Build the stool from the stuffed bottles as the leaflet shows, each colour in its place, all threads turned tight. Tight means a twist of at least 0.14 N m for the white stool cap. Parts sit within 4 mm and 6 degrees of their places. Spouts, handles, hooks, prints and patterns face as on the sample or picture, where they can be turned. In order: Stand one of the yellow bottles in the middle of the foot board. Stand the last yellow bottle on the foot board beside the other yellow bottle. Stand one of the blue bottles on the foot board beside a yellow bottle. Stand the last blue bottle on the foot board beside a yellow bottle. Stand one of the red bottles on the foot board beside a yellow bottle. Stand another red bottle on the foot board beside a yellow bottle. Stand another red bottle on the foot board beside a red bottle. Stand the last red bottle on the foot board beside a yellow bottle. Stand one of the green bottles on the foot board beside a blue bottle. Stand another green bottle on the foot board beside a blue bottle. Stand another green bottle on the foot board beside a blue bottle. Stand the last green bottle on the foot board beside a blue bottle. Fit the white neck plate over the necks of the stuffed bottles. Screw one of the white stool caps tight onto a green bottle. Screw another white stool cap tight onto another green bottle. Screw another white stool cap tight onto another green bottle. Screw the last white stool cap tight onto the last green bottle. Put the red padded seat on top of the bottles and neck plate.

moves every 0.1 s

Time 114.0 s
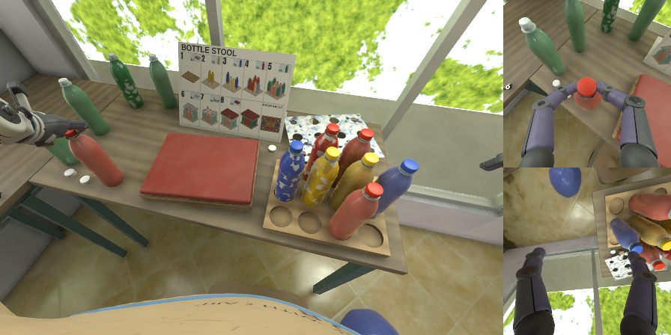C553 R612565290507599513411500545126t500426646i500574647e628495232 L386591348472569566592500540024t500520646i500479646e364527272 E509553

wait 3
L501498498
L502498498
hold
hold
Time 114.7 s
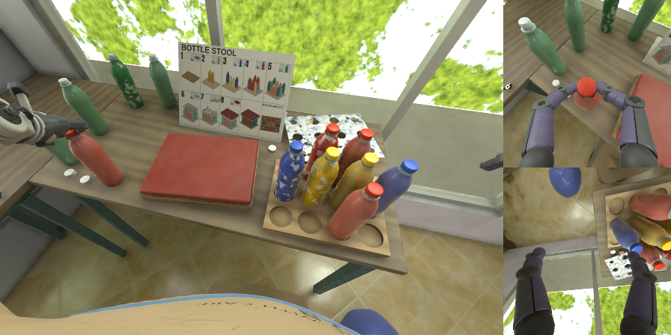C553 R612565290507599513411500545126t500426646i500574647e628495232 L386591348472569566592500540024t500520646i500479646e364527272 E509553

hold
L501494498
L501487498
L500477499
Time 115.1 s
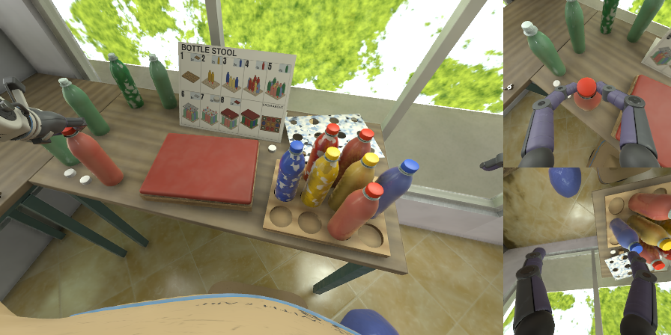C553 R612565290507599513411500545126t500426646i500574647e628495232 L387587347472569566592500539024t500520646i500479646e364526272 E509553

L502468499
L507460501500502500500e505479502
L511453503500504500500e508469500
L514448504500505500500e510464498
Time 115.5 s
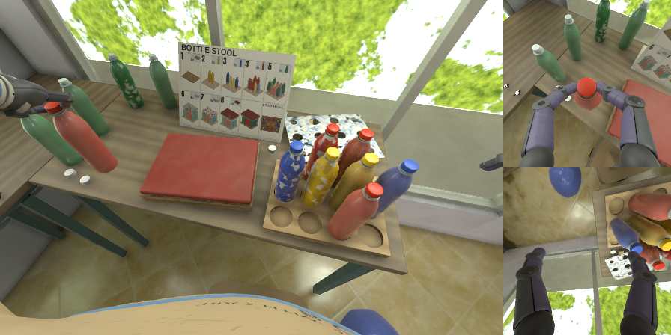C553 R612565290507599513411500545126t500426646i500574647e628495232 L390570349475569567593499536024t500520646i500479646e366518272 E509553

L516447504500505500500e512463497
L517447505500505500500e514465498
L516447506500506501500e514468497
L516448505500506500500e515471497
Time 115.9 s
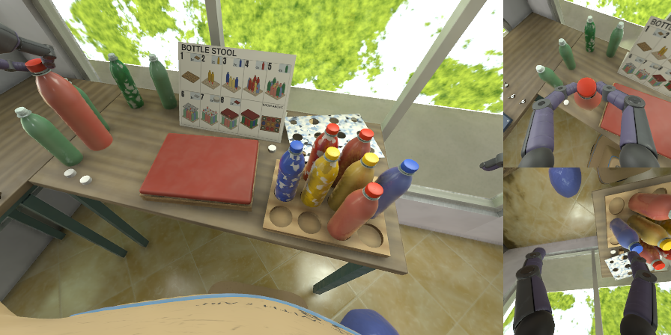C553 R612565290507599513411500545126t500426646i500574647e628495232 L397547351480570569596500527024t500520646i500479646e371503270 E509553

L518448505500506500500e517472498
L521453506500506500500e519474501
L524460508501507500500e520477503
L531471511501511500500e517483505
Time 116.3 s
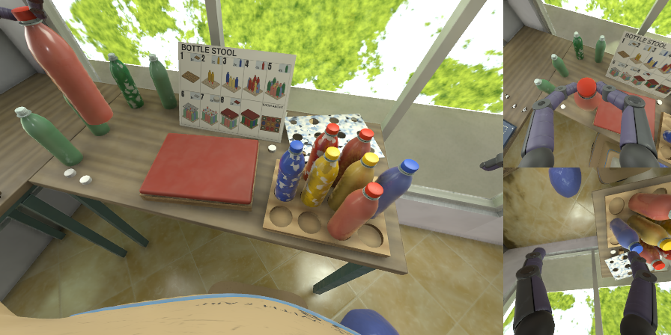C553 R612565290507599513411500545126t500426646i500574647e627495232 L407528355488570571599500517024t500520646i500479646e379491269 E509553

L537482511500515500500
L543491508500517500500
L546497501501517500500
L547498492501518499500
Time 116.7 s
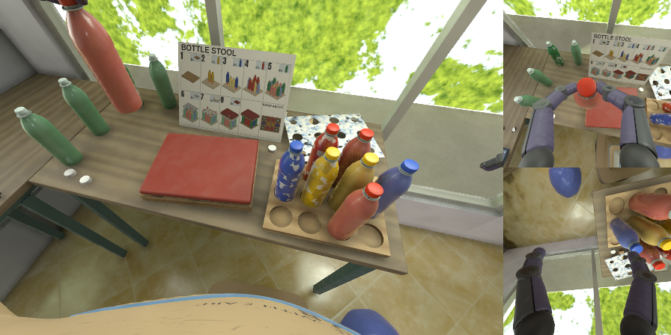C553 R612565290507599513411500545126t500426646i500574647e627495232 L427525357506570572600500492024t500520646i500479646e384488273 E509553

L547498484501518499500
L547499479500518500500
L547499478500518500500
L547498477500518499500
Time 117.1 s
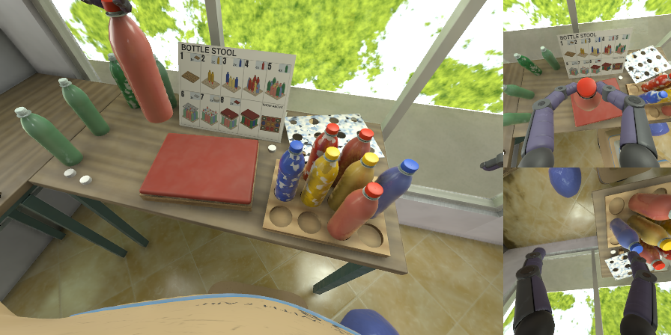C553 R612565290507599513411500545126t500426646i500574647e627495232 L449525349525569568594501465024t500520646i500479646e386487274 E509553

L547498477500517499500
L546499478500517499500e509502515
L548498477500518499500
L548498477499518499500
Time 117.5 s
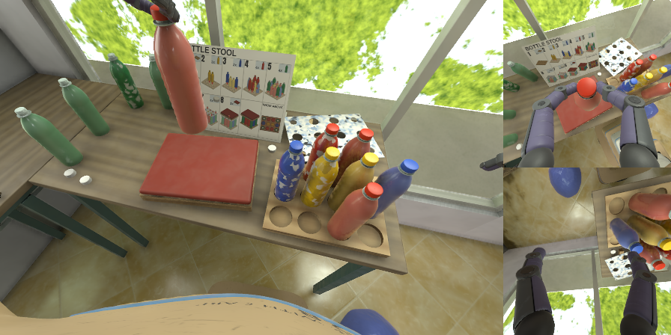C553 R612565290507599513411500545126t500426646i500574647e627495232 L471525339542569559582500442024t500520646i500479646e390486279 E509553

L547498477499518500500
L547498478500518500500
L547498478500518499500
L546498478500518499500
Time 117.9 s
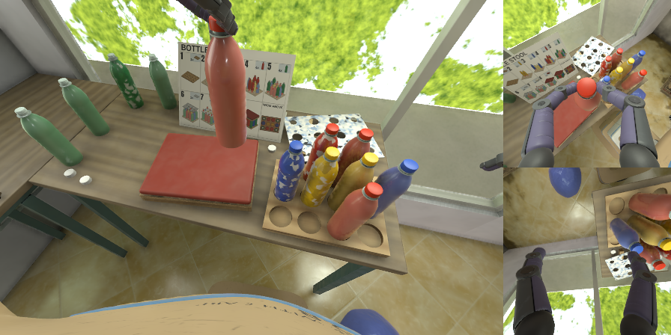C553 R612565290507599513411500545126t500426646i500574647e627495232 L492525329556570545563500422024t500520646i500479646e399484284 E509553

L545498478500518499500e523496511
L546498479500517499500e526496511
L546499479500517499500e529498513
L545499479500518499500e530500513
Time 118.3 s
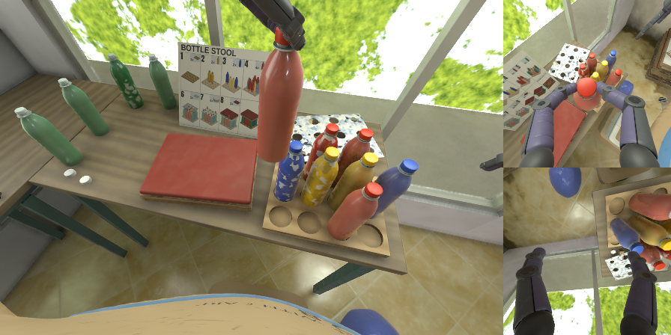C553 R612565290507599513411500545126t500426646i500574647e627495232 L514525319566570529540500408024t500520646i500479646e411482288 E509553

L544501479500518499500
L539507482500516499500
L533515485500514499500
L525526488501510499500
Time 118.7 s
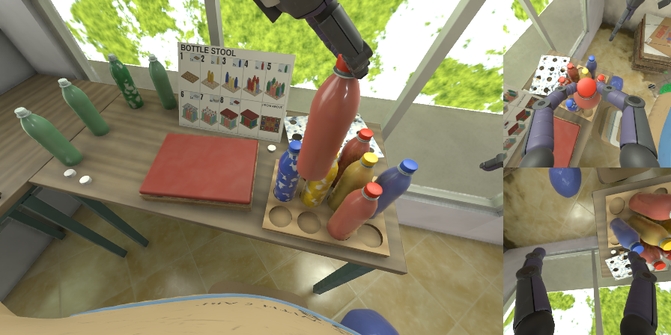C553 R612565290507599513411500545126t500426646i500574647e627495232 L531531311571570513518500402024t500520646i500479646e423484294 E509553

L518536490501506499500
L512543493500504499500e515516515
L508549495500503500500e514518515
L507550495500503500500e514522517
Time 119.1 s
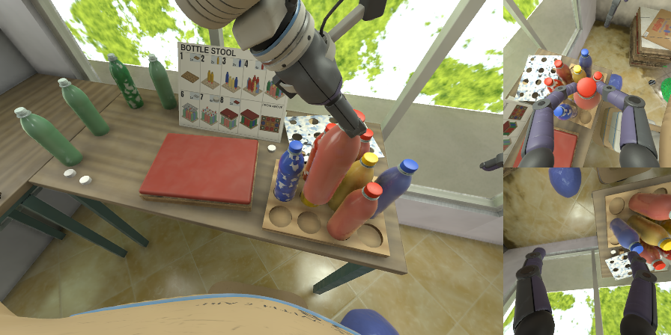C553 R612565290507599513411500545126t500426646i500574647e627495232 L537552308571570509512500401024t500520646i500479646e431491301 E509553

L507550495500503499500
L507551496500503499500
L506549496500503500500
L503539497
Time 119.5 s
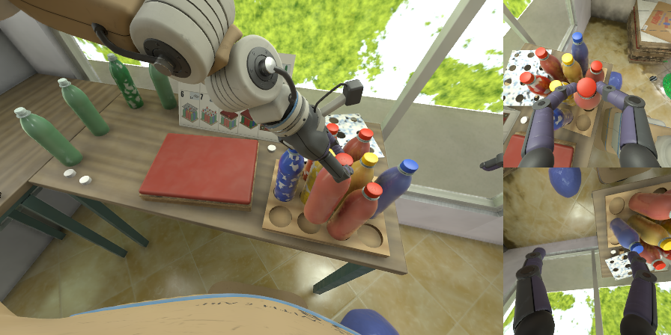C553 R612565290507599513411500545126t500426646i500574647e627495232 L540574306572570505507500400024t500520646i500479646e437503308 E509553

L500532498
L498520498
L498511498
L499504499
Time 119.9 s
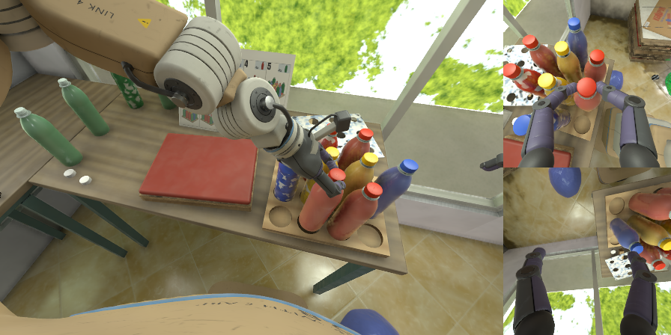C553 R612565290507599513411500545126t500426646i500574647e627495232 L541583306572569505507500400024t500520646i500479646e440510311 E509553

hold
hold
hold
hold
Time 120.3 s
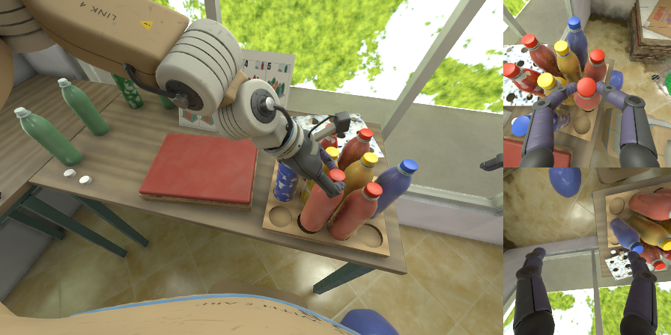C553 R612565290507599513411500545126t500426646i500574647e627495232 L541583306572569505507500400024t500520646i500479646e440511311 E509553

L498498499
L497498500
L496498500
hold
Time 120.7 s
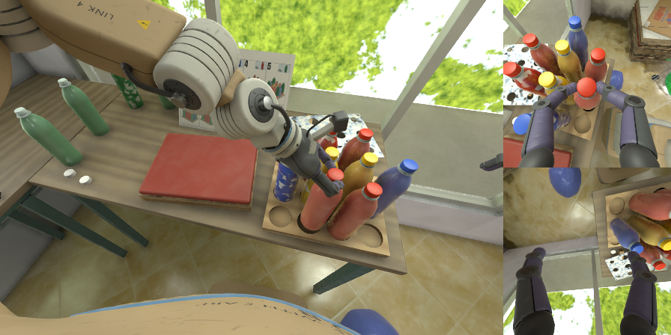C553 R612565290507599513411500545126t500426646i500574647e627495232 L540583306572569505507500400024t500520646i500479646e439511311 E509553

hold
hold
L499501498
L499503498
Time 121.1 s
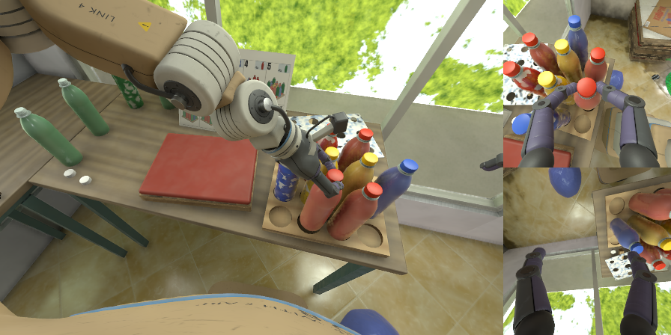C553 R612565290507599513411500545126t500426646i500574647e627495232 L540584306572569505507500400024t500520646i500479646e439511311 E509553

L498505499
L498505499
L498505499t500486494i500519493
L499505499
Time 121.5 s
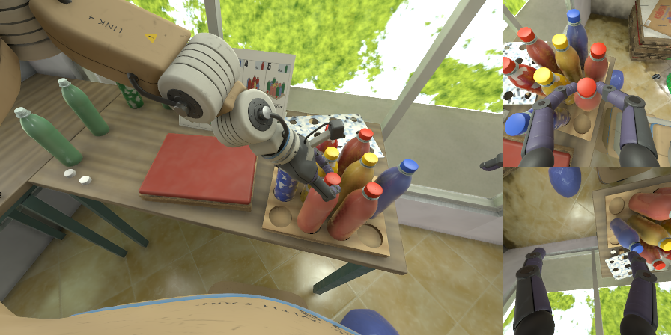C553 R612565290507599513411500545126t500426646i500574647e627495232 L540586306572569505507500400024t500520646i500479646e439513312 E509553

L499505499
L499504499
hold
L498499499
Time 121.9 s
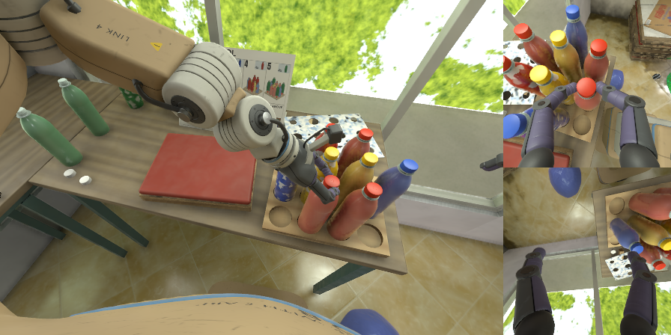C553 R612565290507599513411500545126t500426646i500574647e627495232 L540588306572569505507500400024t500520645i500479646e440515312 E509553

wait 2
L499499499t500490496i500515495
Lt500496499i500505499
Lt500501500i500499500
Lt500503500i500497500
Lt500505500i500495500
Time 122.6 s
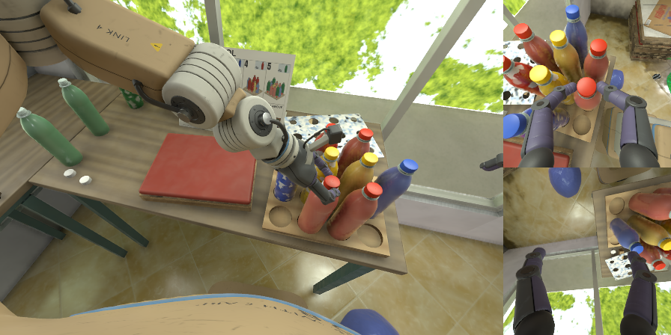C553 R612565290507599513411500545126t500426646i500574647e627495232 L540589306572569505507500400029t500523646i500477646e440515313 E509553

Lt500506500i500494500
Li500496500
hold
L498498499t500502500i500499500
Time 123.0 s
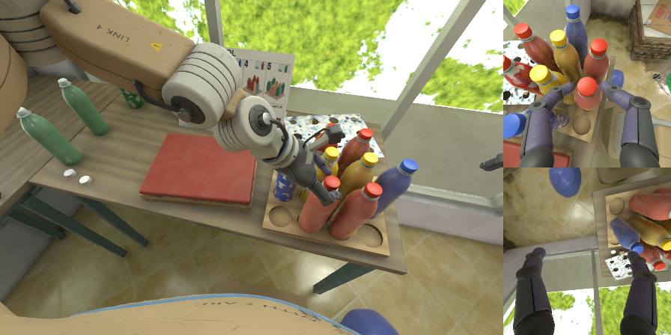C553 R612565290507599513411500545126t500426646i500574647e627495232 L540589306572569505507500400039t500528646i500472646e440515313 E509553

L497492499i500499500
L494486500e496487496
L484483503500497501500e488483495
L473483509499494502500
